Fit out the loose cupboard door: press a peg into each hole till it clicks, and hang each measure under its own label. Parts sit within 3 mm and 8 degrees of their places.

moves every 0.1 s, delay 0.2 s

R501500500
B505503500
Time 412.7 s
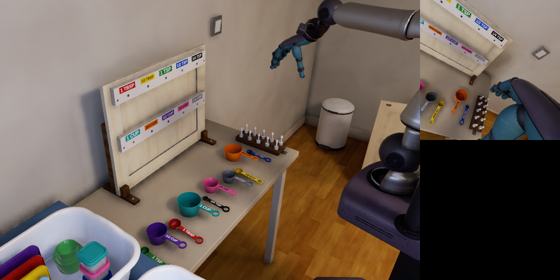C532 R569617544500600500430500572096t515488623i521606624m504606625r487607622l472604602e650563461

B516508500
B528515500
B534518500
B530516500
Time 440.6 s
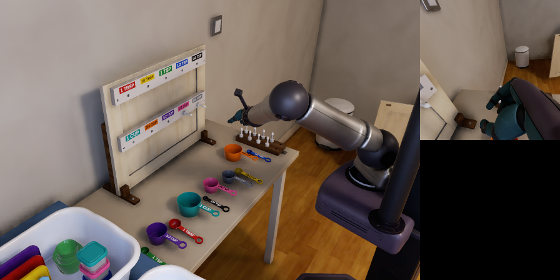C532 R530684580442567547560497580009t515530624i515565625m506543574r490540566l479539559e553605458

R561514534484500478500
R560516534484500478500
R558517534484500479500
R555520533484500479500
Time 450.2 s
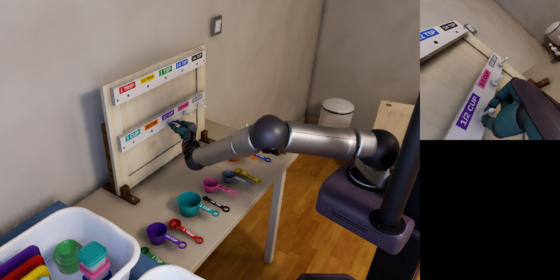C532 R469678559421499561561500579000t515538624i516554625m506545563r490543555l478542551e543629458

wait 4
R502499499t501507498i501492498
R503499498t500502499i500497499
R505499497t500499500i500501500
R509499495t501497500i500503499
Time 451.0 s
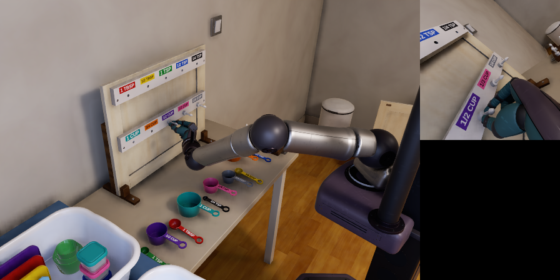C532 R469678559421499561561500579000t515538624i516555625m506545563r490543555l478542551e543628457

R518499488t500495500i499505500e505495484
R528499482499500499500t500492500i499509500m500501503r500498504l500499504e509490476
R538499479497499495500t500495500i499507500m500499504l500499503
R546498482494499491500m500499508r500498507l501498505
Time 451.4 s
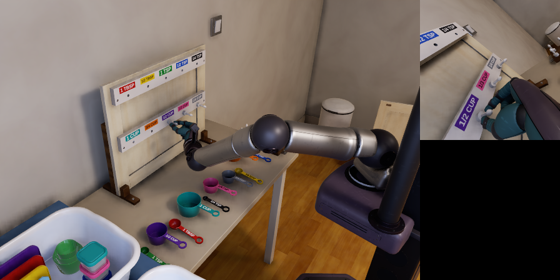C532 R471678558421499561561500579001t515535624i516557625m506545563r490543555l478542551e544627456

R551498492491498486500m500500505r500499504l500500503
R553500502488498482500m500501504l500500503
R556502512486498480500m500500502r500500502l500500502e521456502
R557503518486498479500m500500502
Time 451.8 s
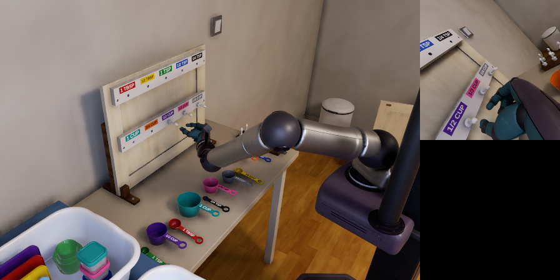C532 R484678552420508560560499580009t515530624i515565625m506544570r490541562l478540556e549619447

R560504524486498479500m500500502r500500502l500500501
R562505529486499479500r500500502l500500501
R563506533486499479500m500500502
R563507535486500480500e513471530
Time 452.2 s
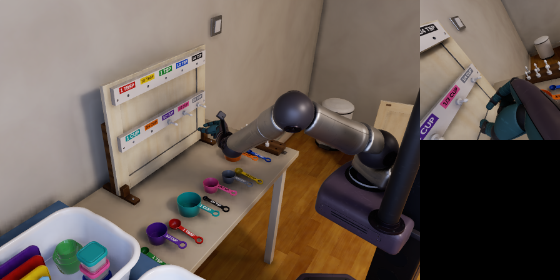C532 R501680556423534555558498582010t515530624i515565625m507544572r490541564l478540558e555606449

R563508536486500480500l501499501e510477531
R563509537486500480500
R562510537486500480500
R562512537486500479500
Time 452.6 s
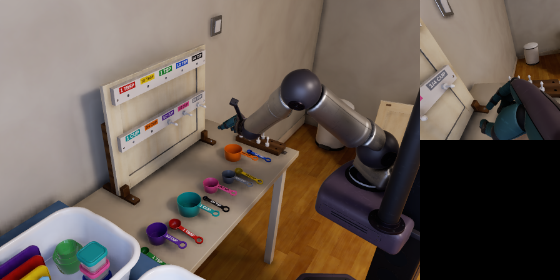C532 R520683567433557547556498582010t515530624i515565625m507544574r490541565l478540559e560596458

R559513536486500479500
R557514536486501479500
R553515534486501479500
R551516532485501479500
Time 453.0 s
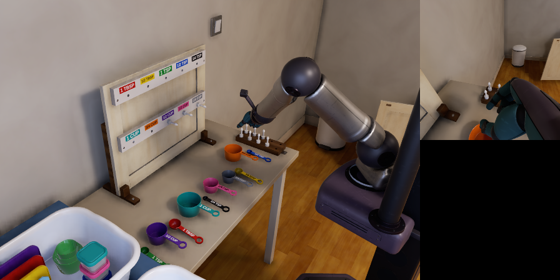C532 R540688578448577537556498583010t515530624i515565625m507544574r490541566l479539559e561593469

R546517529485501480500
R542519526485502480500
R536521523485502480500
R531523520485502480500
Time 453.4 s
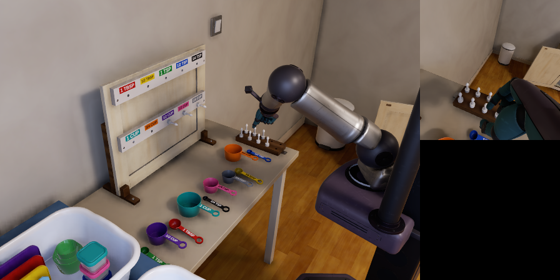C532 R556694588468592524556499583010t515530624i515565625m507544574r490541566l479539559e554601476

R524528517486502480500
R519533513487502482500
R512537508491501487500
R507538504
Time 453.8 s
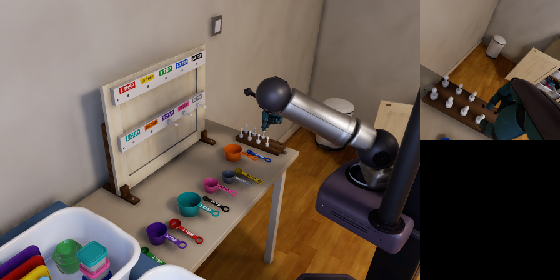C532 R567701594488599508557500582010t515530624i515565625m507544574r490541566l479539559e548614485

R503539501
R502536500
R501527500
hold
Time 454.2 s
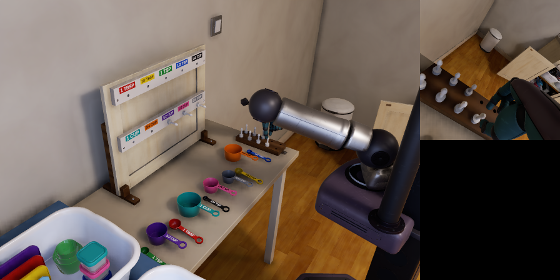C532 R570713596500600500558500581010t515530624i515565625m507544574r490541566l479539559e545625491

R501506500
hold
hold
hold
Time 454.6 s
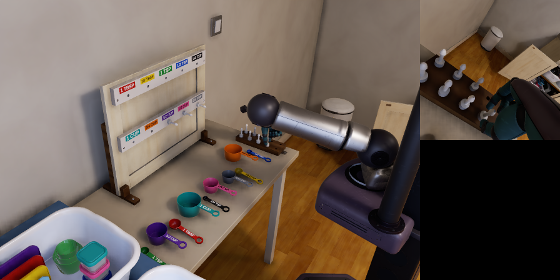C532 R570720595500600500558500581010t515530624i515565625m507544574r490541566l479539559e544629493

Rt500504500i500496500
hold
Ri500496500
Rt500503500i501496500
Rt500503500i501496500
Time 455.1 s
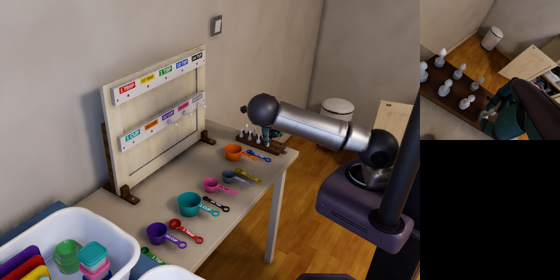C532 R570720595500600500558500581005t515532624i515562625m507544574r490541566l479539559e544629493

Ri501496500
Rt500503500i500496500
Rt500503500i500496500
Rt500502500i500495500
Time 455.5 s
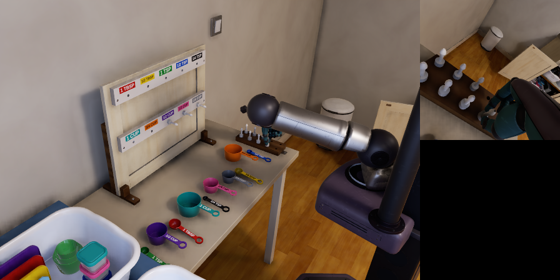C532 R570720595500600500558500581000t515535624i516558625m507544574r490541566l479539559e544629493

Rt499500500
Rt500505499i501495498m500499499
Rt501510497i502492496m500500497r500500497l500500498
R501498500t502512496i502491496l501500497
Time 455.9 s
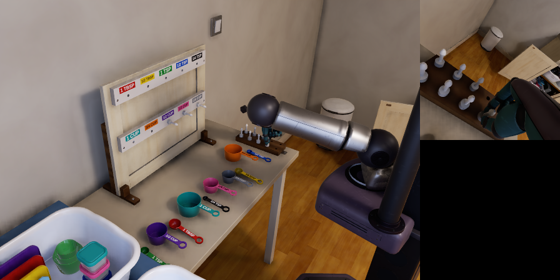C532 R570720596500600501558500581000t515536625i516555626m507544574r490541566l479539559e544629493

R501485500m500500497e500496496
R501471500i501490497m500500497r500500497l501501497
R499458498502499503500t501508498i501491497m500500497
R497454494504498506500t501505499i501494498m500500497r500500497l500500498
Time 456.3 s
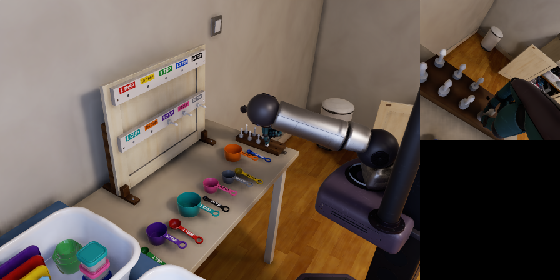C532 R570719595500600500558500581000t515538624i517555625m507544571r490541563l479539557e544629492

R491456487507497512500t501504499i501495498m500500497r499501498l500501498
R484462480510495516500
R476468471513495520500m500500499l500501500
R468473464514495521500i500495499m500500501l500500501
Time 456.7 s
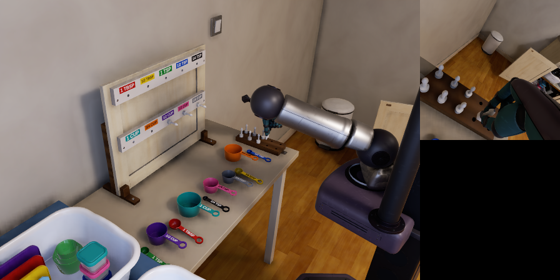C532 R568706594495600504557500582000t515537624i517555626m507544567r490541560l479540554e546619488

R461477457514496522500
R455480453514496522500
R452482450513497521500
R449484449512498521500
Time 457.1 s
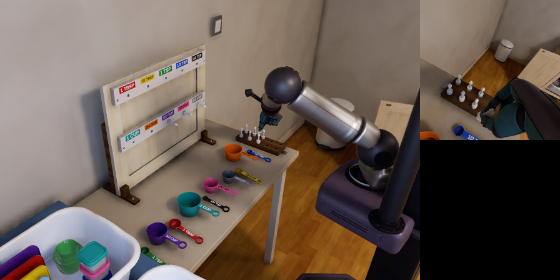C532 R558696585473595517552500585000t515537624i516555626m507544567r490541559l478541554e554601477

R448485448511499520500
R447487448511499520500
R446488448511499520500e511498462
R445488449511500520500e507505461
